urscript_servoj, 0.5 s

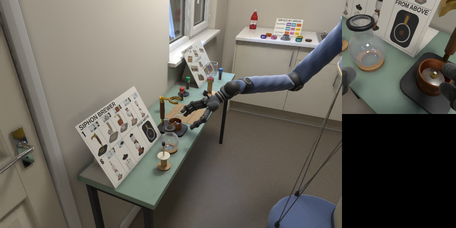R joints 24 16 -53 101 -11 -49 129, 785 194 115, 66 51 -56, 60 -80 -2, 123, tips 0 -74 177, 15 72 178, -15 72 178. Torso joints 819. Base. Camera 424 1225 775, 36 -79 -50, -91 -41 0
servoj([0.4223, 0.2775, -0.9216, 1.7642, -0.1900, -0.8480, 2.2471])
rq_move(49)
set_thumb([0.000, -0.074, 0.177])
set_index([0.015, 0.072, 0.178])
set_middle([-0.015, 0.072, 0.178])
set_torso([0.819])
set_base([0.000, 0.000, 0.0000])

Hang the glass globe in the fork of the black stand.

servoj([0.4692, 0.1697, -1.0038, 1.6882, -0.1062, -0.8418, 2.1736])
set_base([0.000, 0.000, -0.0003])
